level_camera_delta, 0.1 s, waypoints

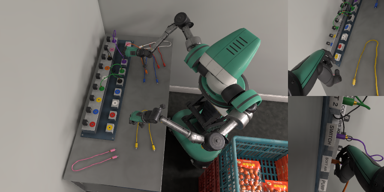R -173 1358 1243, -43 43 79, -90 -20 -38, 0, tips 11 38 104, 18 60 108, 7 45 63, -10 43 56, -22 42 51. L -68 1236 557, -18 96 -20, 75 0 -66, 11, tips 18 -28 106, 18 -65 108, 6 -44 74, -10 -40 66, -22 -39 60. Base. Camera 1412, -2 86 52, 100 2 0

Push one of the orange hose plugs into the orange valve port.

R500494498507499483501t510523482i507472479m500500500r501499501l500500500 L498500502500500500501t500501500i500500500m500499500r500500500l500500500 B500500500
